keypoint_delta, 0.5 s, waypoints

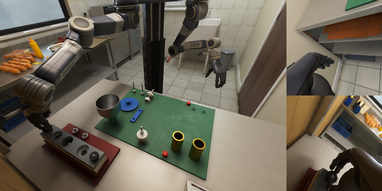R -415 400 324, 0 100 0, -89 0 45, 29, tips 13 24 124, 23 69 125, 6 68 125, -10 43 56, -22 42 51. L 433 489 734, -2 100 9, -26 -9 96, 96, tips 15 12 123, 21 -106 124, 4 -106 125, -13 -107 122, -28 -104 102. Base. Camera 1321, -3 63 78, 100 6 0

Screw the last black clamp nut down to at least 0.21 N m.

R499501501511499521491499479t502499500i500500500m500503500r500498506l501498505 L500500500 B500500500
